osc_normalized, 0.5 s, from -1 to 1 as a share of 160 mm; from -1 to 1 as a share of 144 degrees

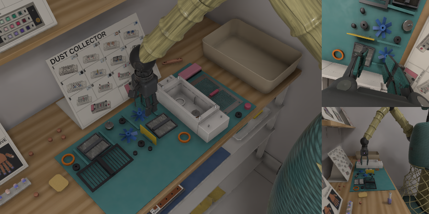R 729 8 114, -1 0 -100, 100 -9 0, 48. Base. Camera 82 604 1124, 45 -47 -76, -73 -69 0

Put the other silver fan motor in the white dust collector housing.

[0.426, 0.560, -0.110, 0.000, 0.000, 0.000, 0.14, 0.000, 0.000, 0.000]
